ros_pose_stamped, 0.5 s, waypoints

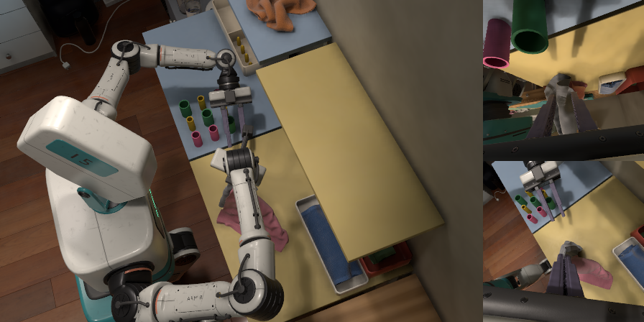R 377 38 255, 3 39 -92, 72 -65 -25, 3. L 424 207 106, -21 -84 -50, 97 -24 0, 34. Base. Camera 267 -600 1515, 9 46 -88, 93 -35 -9
right_pose: {position: {x: 0.3767, y: 0.0376, z: 0.2551}, orientation: {x: -0.902, y: -0.381, z: -0.093, w: 0.178}}
right_gripper: {position: 0.0026}
left_pose: {position: {x: 0.4238, y: 0.2072, z: 0.1063}, orientation: {x: 0.683, y: 0.532, z: -0.395, w: 0.308}}
left_gripper: {position: 0.0337}
base: {forward: 0.0000, left: 0.0000, turn_left: 0.000}

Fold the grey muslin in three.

right_pose: {position: {x: 0.3794, y: 0.0451, z: 0.2798}, orientation: {x: -0.824, y: -0.519, z: -0.143, w: 0.178}}
right_gripper: {position: 0.0000}
base: {forward: 0.0002, left: 0.0000, turn_left: 0.000}
